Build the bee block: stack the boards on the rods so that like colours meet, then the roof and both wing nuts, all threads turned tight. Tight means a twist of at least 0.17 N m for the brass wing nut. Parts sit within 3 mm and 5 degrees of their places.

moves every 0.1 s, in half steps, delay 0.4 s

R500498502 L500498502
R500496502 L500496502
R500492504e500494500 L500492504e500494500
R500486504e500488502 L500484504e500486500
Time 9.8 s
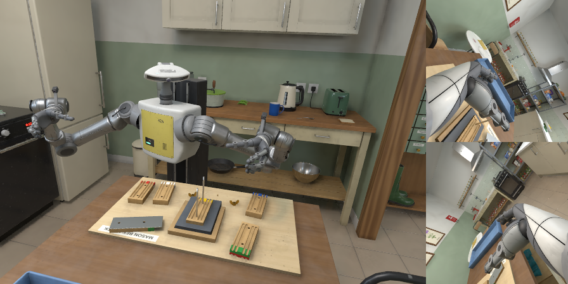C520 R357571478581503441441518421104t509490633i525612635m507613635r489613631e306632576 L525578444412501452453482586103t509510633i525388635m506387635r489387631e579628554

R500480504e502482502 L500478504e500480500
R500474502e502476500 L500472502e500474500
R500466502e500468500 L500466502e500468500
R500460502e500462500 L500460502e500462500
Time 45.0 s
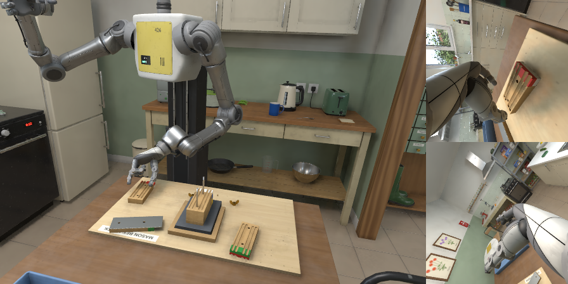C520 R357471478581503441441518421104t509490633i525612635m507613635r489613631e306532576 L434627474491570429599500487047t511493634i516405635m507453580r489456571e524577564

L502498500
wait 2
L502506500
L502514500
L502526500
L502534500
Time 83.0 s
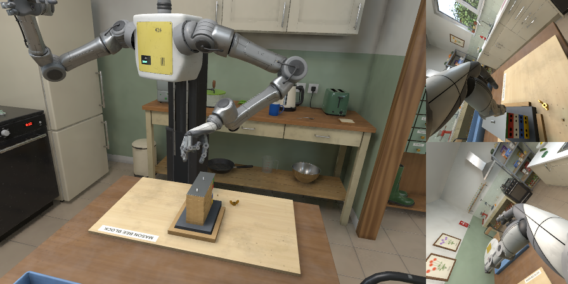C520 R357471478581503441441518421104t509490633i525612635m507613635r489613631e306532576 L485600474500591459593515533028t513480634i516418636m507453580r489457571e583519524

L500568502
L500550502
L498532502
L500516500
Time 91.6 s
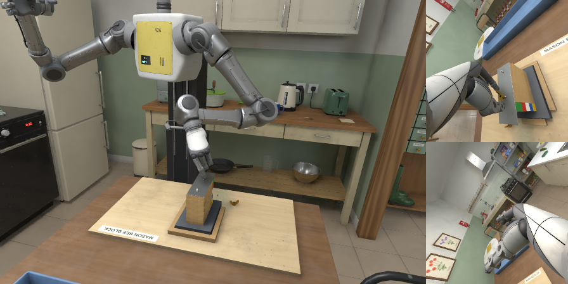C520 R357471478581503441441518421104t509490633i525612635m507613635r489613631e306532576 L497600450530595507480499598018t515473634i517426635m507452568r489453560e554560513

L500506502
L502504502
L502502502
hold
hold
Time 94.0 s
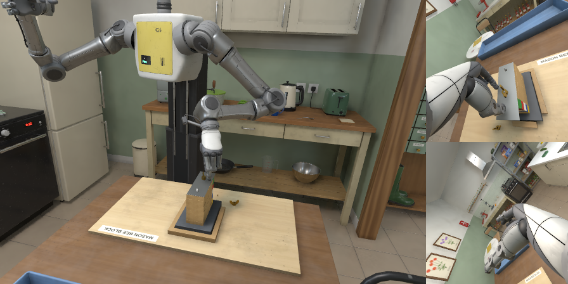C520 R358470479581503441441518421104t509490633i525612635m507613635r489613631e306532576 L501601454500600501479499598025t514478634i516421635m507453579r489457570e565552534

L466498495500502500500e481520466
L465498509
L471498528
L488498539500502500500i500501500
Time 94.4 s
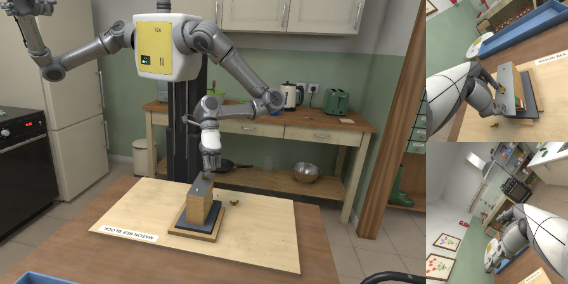C520 R357471478581503441441518421104t509490633i525612635m507613635r489613631e306532576 L499602454500600500480500598025t514478634i516420635m507453580r489457571e564554534

L511498539
L530498529i500503500
L541500510500502500500
L539500489e528468500
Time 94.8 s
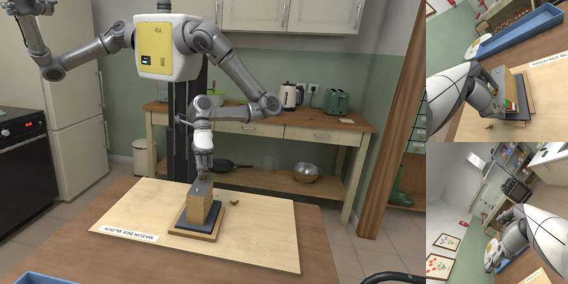C520 R357471478581503441441518421104t509490633i525612635m507613635r489613631e306532576 L492602457500600500481500598026t514478634i516419636m507453580r489457571e561558533

L527500470
L506500460500500500500
L483498464500502500500i499498500
L468498481i499497500
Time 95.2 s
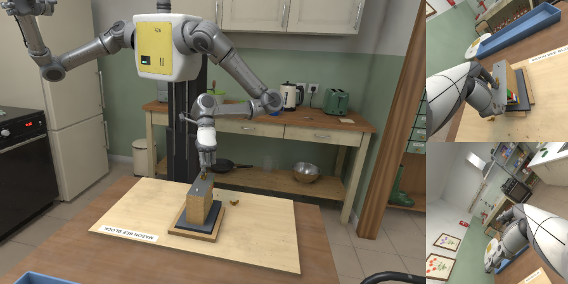C520 R357470479581503441441518421104t509490633i525612635m507613635r489613631e306532576 L497602461500600500482500598025t514478634i517421636m507453580r489457571e565554538

L461498505500502500500
L468498525
L483496539e497504514
L504498541500502500500i501501500
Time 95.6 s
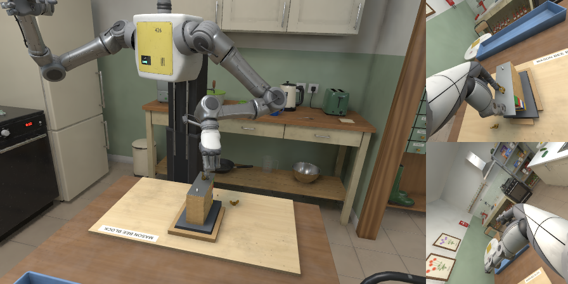C520 R357471478581503441441518421104t509490633i525612635m507613635r489613631e306532576 L498602453500600500483500599024t514478634i516422635m507453580r489457571e564554530

L525500532i501503500
L537500515
L541500494i500503499
L530500475500502500500
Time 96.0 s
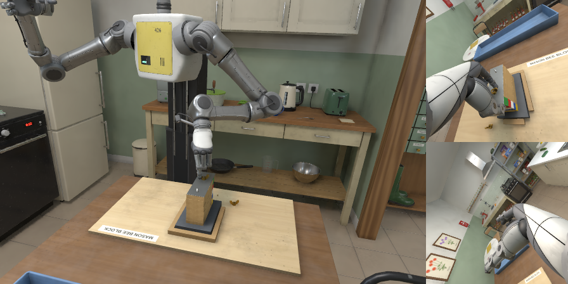C520 R357471478581503441441518421104t509490633i525612635m507613635r489613631e306532576 L492602457500600500484500599026t514478634i515418636m507453580r489457571e562556532

L511500463
L489498465
L472498475i499497501e483520460
L464498495500502500500
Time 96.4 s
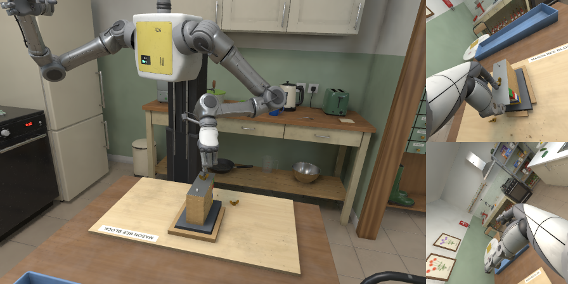C520 R357471479581503441441518421104t509490633i525612635m507613635r489613631e306532576 L499602460500600500485500599024t514478634i517423635m507453580r489457571e568550536

L464496517i500498501
L479496534
L498498544500502500500
L517500538
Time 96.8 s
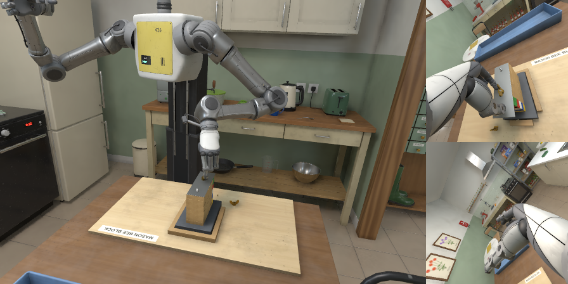C520 R357471478581503441441518421104t509490633i525612635m507613635r489613631e306532576 L496602453500600500486500599025t514478634i516421635m507453580r489457571e565553529

L534500521500502502500i500503499
L540500500i500504499e529464513
L536500479e523472490
L519500466
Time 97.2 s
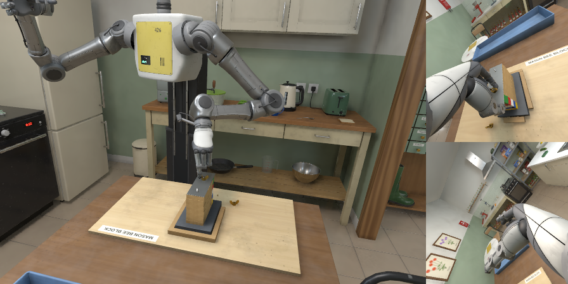C520 R357471478581503441441518421104t509490633i525612635m507613635r489613631e306532576 L493602459500600500487500599027t514478634i516417636m507453580r489457571e564554532

L497500462
L476498472i499497501
L463498491
L463496511i500498500
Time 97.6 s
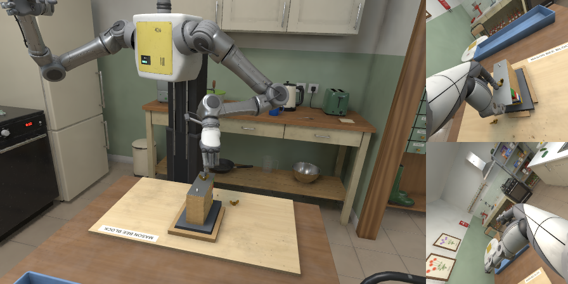C520 R357471479581503441441518421104t509490633i525612635m507613635r489613631e306532576 L500602458499600500488500599024t514478634i517423635m507453580r489457571e570548534

L471496532
L490498539e498502518
L513498539
L532500527
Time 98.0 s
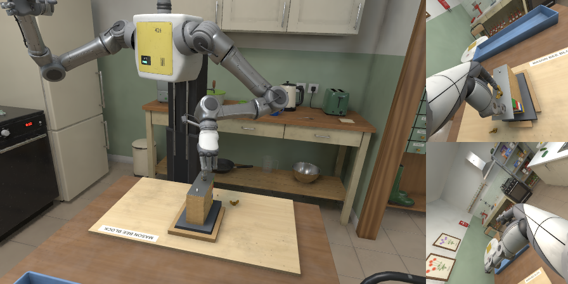C520 R358471478581503441441518421104t509490633i525612635m507613635r489613631e306532576 L496602453499600500488500599025t514478634i516420636m507453580r489457571e566552529

L539500508i500503500
L535500487i500503500
L525500468
L505500462
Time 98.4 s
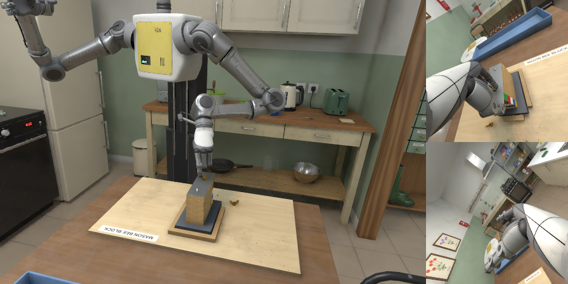C520 R357471478581503441441518421104t509490633i525612635m507613635r489613631e306532576 L494602461499600500488500599026t514478634i516418635m507453580r489457571e567551535

L481498468i499497501e486516457
L468498481i499496501
L468498499
Li500497500
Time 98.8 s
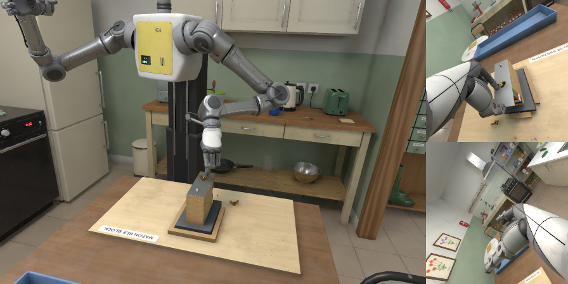C520 R357471478581503441441518421104t509490633i525612635m507613635r489613631e306532576 L500602457499600500488499599023t514478634i517424635m507453580r489457571e569548533

L504498502500502500500i501499500
L512498499
L508498501i502502500
Li501502500
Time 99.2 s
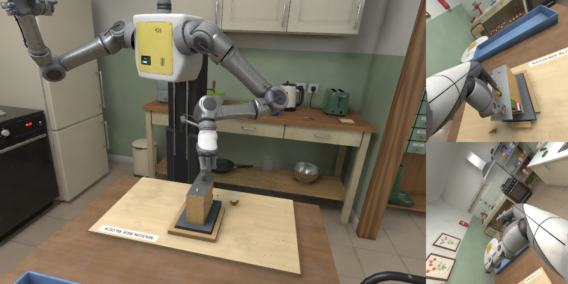C520 R358471478581503441441518421104t509490633i525612635m507613635r489613631e306532576 L496602453500600500487500599025t514478634i515420636m507453580r489457571e566551529

hold
hold
L500502500t501497500i500505500
L500504496t501493500i499508499
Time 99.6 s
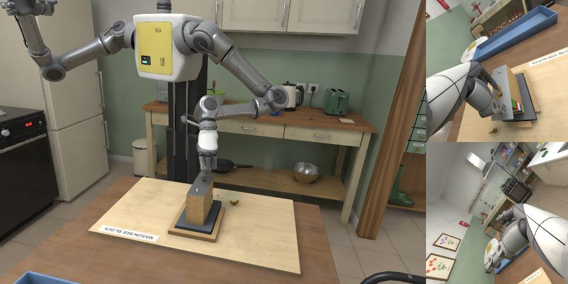C520 R357471478581503441441518421104t509490633i525612635m507613635r489613631e306532576 L497602453500600501488499599026t514478634i516419636m507453580r489457571e567550529

L501502494t502490500i500510499
L500500496t500498500i500502499
L502498498t500494498i501509498m500500499r500500499
L502498498t501484494i503519494m500500497r500500497
L500498498t503471489i505530488m500500496
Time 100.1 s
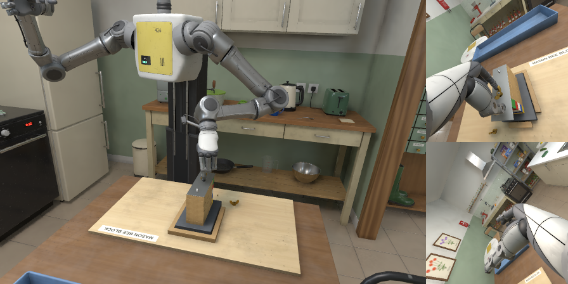C520 R357471478581503441441518421104t509490633i525612635m507613635r489613631e306532576 L497602452500600500488499599021t514476634i516423636m507453580r489457571e567551529

L500498498t502474490i505528488r500500497
L498498500t501479492i505529487m500500497r500500497
L498498502498504500500t500486494i503522490m500500497r500500497
L500498502500524500500t499489495i503517492m500500497r500500497
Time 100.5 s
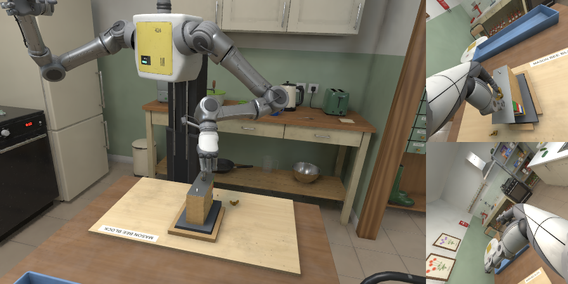C520 R357471478581503441441518421104t509490633i525612635m507613635r489613631e306532576 L497603451500600500488500599002t517462631i517433634m507453578r489456569e567551528

L500500502500546500500t500490495i503514493m500500497r500499497e544434482
L498502502500556500500t499492497i501512494m500500497r500499497
L498502504500558502500t497510504i497495502m499500507r500500507
L496502504500558502500t499498500i498507497m500500506r500500505
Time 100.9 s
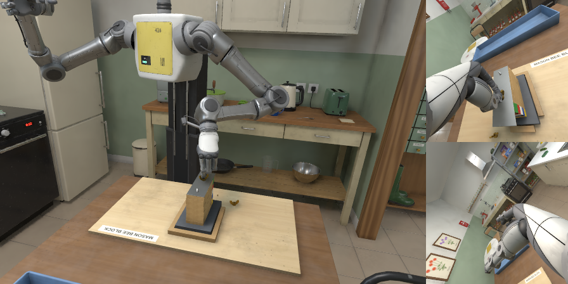C520 R358471478581503441441518421104t509490633i525612635m507613635r489613631e306532576 L497602450500600500492500600000t518453629i519444631m507453574r489456565e569548527

L498500504500558500500t500487495i503516492m500500502r500500502
L502502504500558500500t500486494i503517492m500500497r500500497
L500502504502558502500t500487494r500500497
L500502504502558502500t500486494i500518491m500500497r500500497
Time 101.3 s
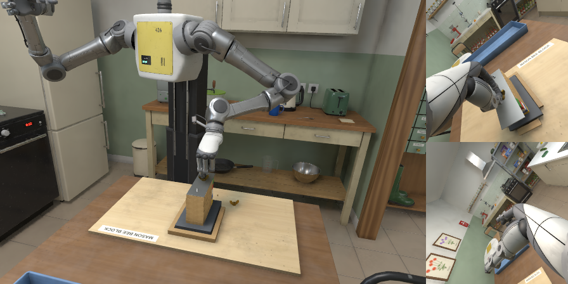C520 R358471478581503441441518421104t509490633i525612635m507613635r489613631e306532576 L497602450500600500527500596000t518454629i518443632m507453572r489456564e576534523

L499502506500558502500t500489495i499516492m500500497r500499497
L499504506500554500500t500490496i499514493m500500497r500499497
L500504504500550500500t499493498i501513495m500500497r500499497
L502502504500542500500t497514505i498490504m500500509r500501508
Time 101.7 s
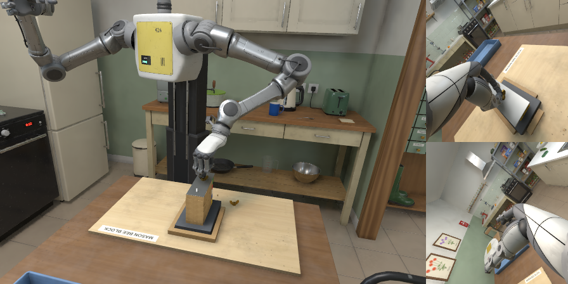C520 R358471478581503441441518421104t509490633i525612635m507613635r489613631e306532576 L497602450500600500569500572000t518453629i523444632m507453574r489456565e581510507

L504504504500534500500t497512504i497493502
L504504502500528500500t498505502i500499500m500500506r500501506
L506504503500522500500t499502501i501505498m500500497r500499497
L506504501502520500500t497512504i499496501m500500501r500500502
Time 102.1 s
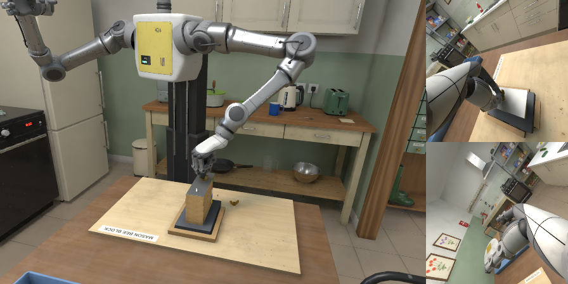C520 R357471478581503441441518421104t509490633i525612635m507613635r489613631e306532576 L496602450500600500592500540000t518454630i519443633m507453570r489455562e577494492

L506504501502518500500t497515505i499494502
L506504501500510498500t497517505i499493502m500500502
Lt497518505i500497501m500499501
Lt497520504
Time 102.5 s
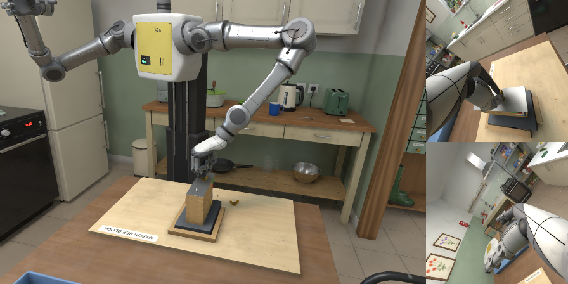C520 R357471478581503441441518421104t509490633i525612635m507613635r489613631e306532576 L496602450500600500597500523000t518455631i517438634m507453578r489456568e573489485

Lt496520504i500501500
L504500502500500500500t496521504
Lt496522504
Lt496521503
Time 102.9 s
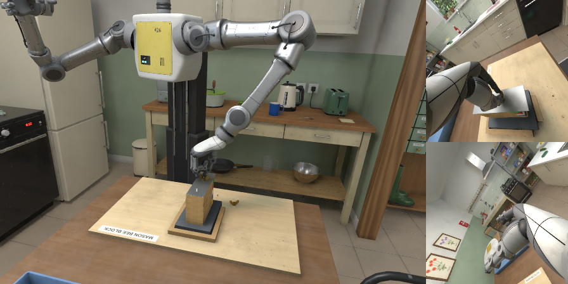C520 R357471478581503441441518421104t509490633i525612635m507613635r489613631e306532576 L496602450500600500599500515000t517458633i517432636m507453580r490456572e569485480

Lt497521502
hold
L510504501500496500500t497521502
L512506501500488498500
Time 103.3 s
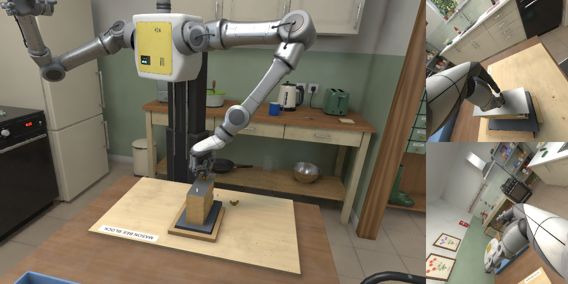C520 R357471478581503441441518421104t509490633i525612635m507613635r489613631e306532576 L495601450499600501599501515003t516462634i517433636m507453580r490456572e569484480

L514510503498476498500
L516512503498462498500
L518508502500452498500t498513501
L510496501498448500500t502490499
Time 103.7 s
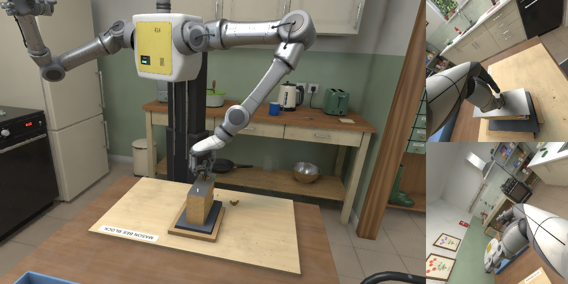C520 R357471478581503441441518421104t509490633i525612635m507613635r489613631e306532576 L495601450499600501599501516006t516465634i517433636m507453580r489456572e569485480

L504488500498446500500t503484498
L500480502498446500500t503485498e519570578
L498476502498448498500e511556559
L500478502498460498500e504542541
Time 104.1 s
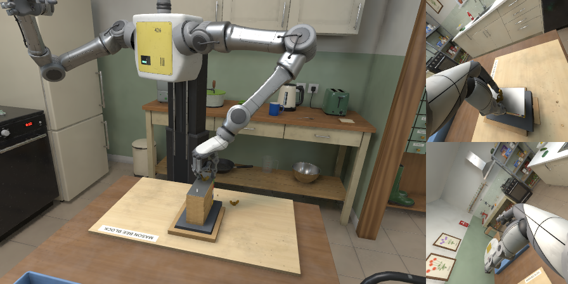C520 R358470478581503441441518421104t509490633i525612635m507613635r489613631e306532576 L498603450500600501590499544023t513483636i517433636m507453580r489456572e579499498

L502482502498472500500e502526526
Le499516512
L500496502500496500500
hold
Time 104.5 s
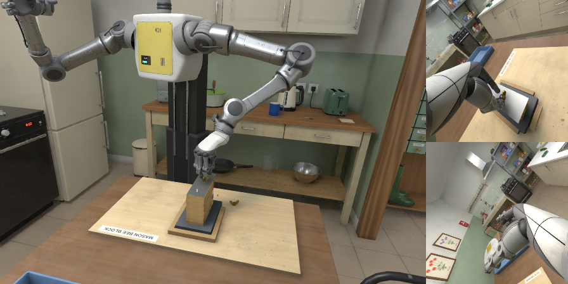C520 R357471478581503441441518421104t509490633i525612635m507613635r489613631e306532576 L498599450500600501566499575007t516466634i517433636m507453580r489456572e582511511

hold
hold
hold
hold
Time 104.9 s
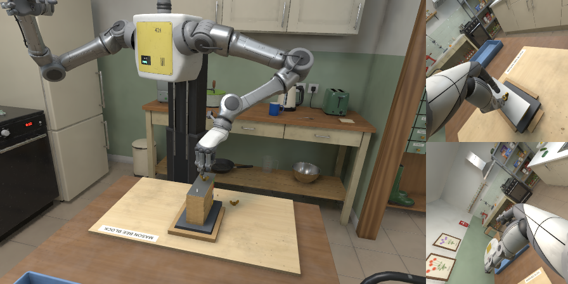C520 R358471478581503441441518421104t509490633i525612635m507613635r489613631e306532576 L498597450500600500559500581007t516466634i517433636m507453580r489456572e582513513

L498498502498516500500
L496496502498536500500
L496496502500556500500
L496498502500570500500
L498504502500560502500
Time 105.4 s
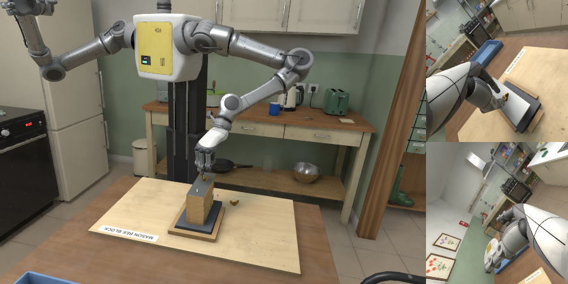C520 R358471478581503441441518421104t509490633i525612635m507613635r489613631e306532576 L498597450500600500561500580007t516466634i517433636m507453580r489456572e582513513

L502508500500542502500
L504514502500522500500
L504520504
L501518506
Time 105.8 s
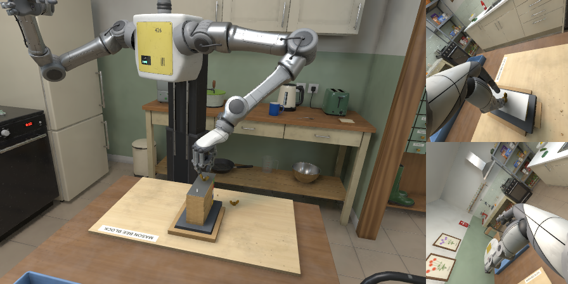C520 R357471478581503441441518421104t509490633i525612635m507613635r489613631e306532576 L497598450500600499590500543007t516466634i517433636m507453580r489456572e578493495

L500512504
hold
L498500502
hold
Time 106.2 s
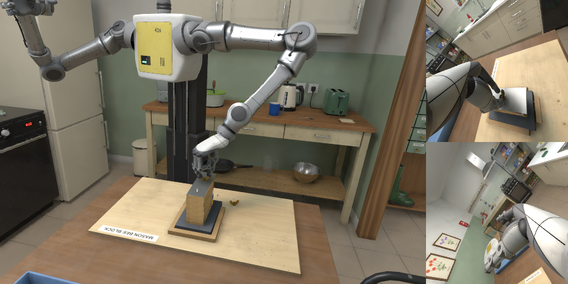C520 R358470478581503441441518421104t509490633i525612635m507613635r489613631e306532576 L498602450500600499594500534007t516466634i517433636m507453580r489456572e576493491

hold
hold
hold
hold
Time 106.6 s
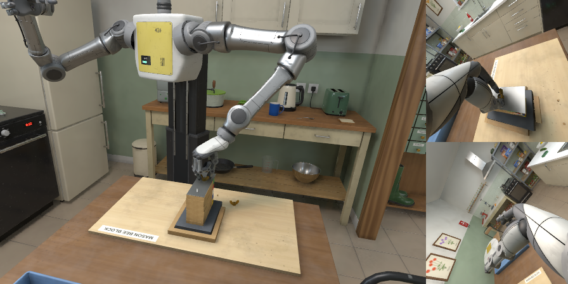C520 R357471478581503441441518421104t509490633i525612635m507613635r489613631e306532576 L497603450500600499594500534007t516466634i517433636m507453580r489456572e576494491

L500496504
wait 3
L500498504500510500500
L498498504500520500500
L498498502500520500500
L500498502500518500500
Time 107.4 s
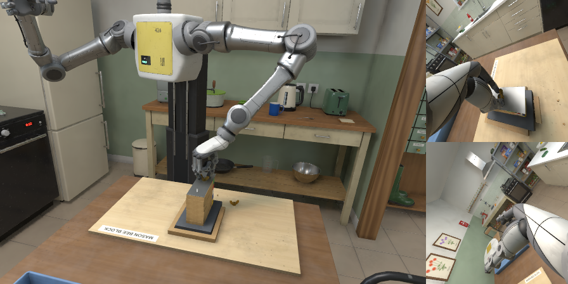C520 R358471478581503441441518421104t509490633i525612635m507613635r489613631e306532576 L497603450500600499594500534007t516466634i517433636m507453580r489456572e576493491

L502498504500516500500
L502496504500514500500
L502496504502512500500
L500498504502512500500
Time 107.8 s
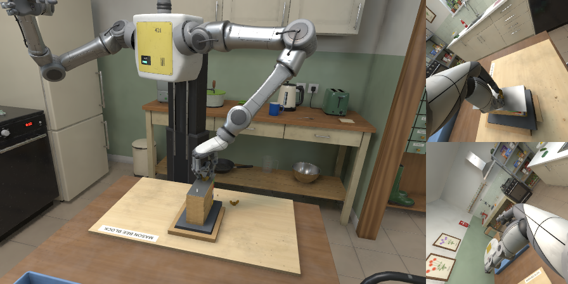C520 R358471478581503441441518421104t509490633i525612635m507613635r489613631e306532576 L497603450500600499597500524007t516466634i517433636m507453580r489456572e573489486

L500498504500512500500
L500496504500512500500
L500498502500514500500
L500498502500518500500i500501499
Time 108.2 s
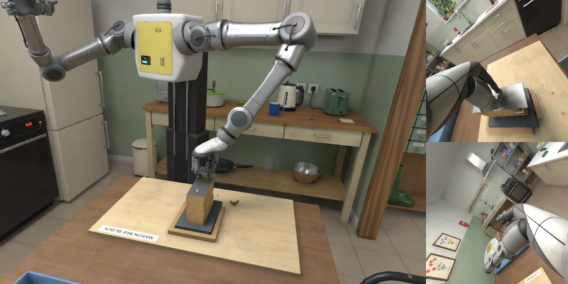C520 R358470478581503441441518421104t509490633i525612635m507613635r489613631e306532576 L497603450500600500599501512007t516466634i517433636m507453580r489456572e568484478

L500498502500524500500t500499500
L498498502500532500500
L498498502500542500500
L498498502500548500500
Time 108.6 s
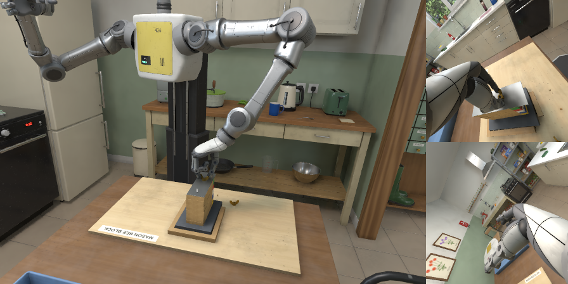C520 R358471478581503441441518421104t509490633i525612635m507613635r489613631e306532576 L497603450500600500600500503007t516466634i517432636m507453580r489456572e566483476

L498498502500534500500i501505499
Lt500499500
L498498502500506500500i501507498
Li501508498
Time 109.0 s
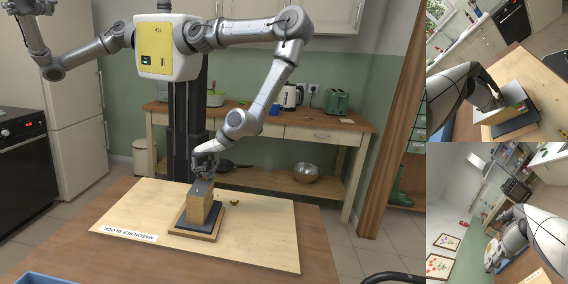C520 R358470478581503441441518421104t509490633i525612635m507613635r489613631e306532576 L498603450499600499598500481008t516466634i516430636m507452580r489456572e562482471

Li501509498
L496498502500500500500t500502500i502508498
L496498502500476500500t499505500i501505498
L496496502500454502500t499506500
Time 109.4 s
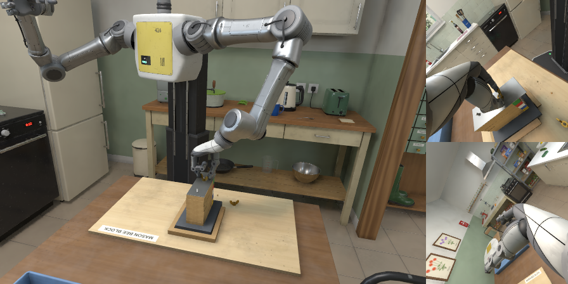C520 R358471478581503441441518421104t509490633i525612635m507613635r489613631e306532576 L498603450499600500595500467009t516466634i516429636m507452580r489456572e560482469

L498492502498452500500
L502488502498462500500t499504500
L502482504500476500500t500501500i500496501
L501478506500488500500t500499500i499495501
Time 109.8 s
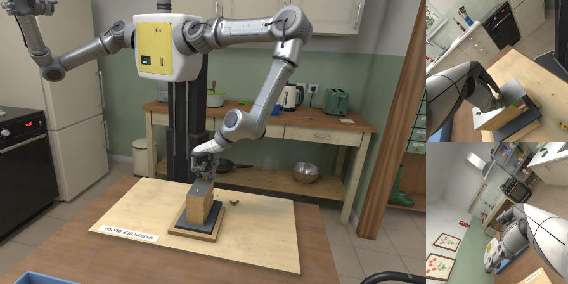C520 R358471478581503441441518421104t509490633i525612635m507613635r489613631e306532576 L497603450500600500597500476009t516467634i516431635m507452580r489456572e561482470

L498484504498494500500
hold
Lt500499500
hold
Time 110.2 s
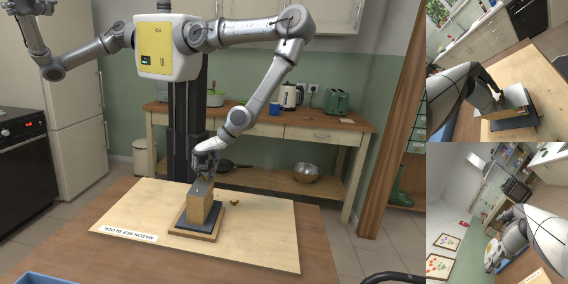C520 R358471478581503441441518421104t509490633i525612635m507613635r489613631e306532576 L497600450499600500600501506014t515472634i517432635m507452580r489456572e566479477

Lt500501500i500498501
L501490506500500502500t499505500i500494501
L503480506498500504500t499508500i500491500
L513480511495500510500t499508500i500492500
L521486518493498515500
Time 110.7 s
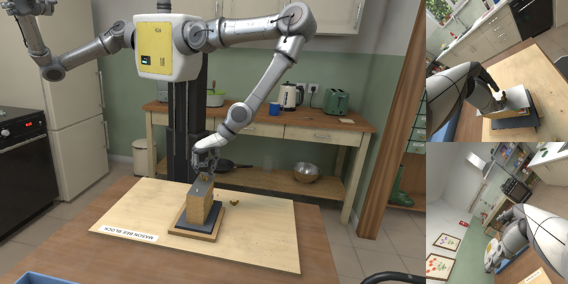C520 R358471478581503441441518421104t509490633i525612635m507613635r489613631e306532576 L497599450500600499600501507013t515471634i516429635m507452580r489456572e567479477

L534494523490498521500
L550502530486496525500
L565518536486496521500
L577536541493496513500
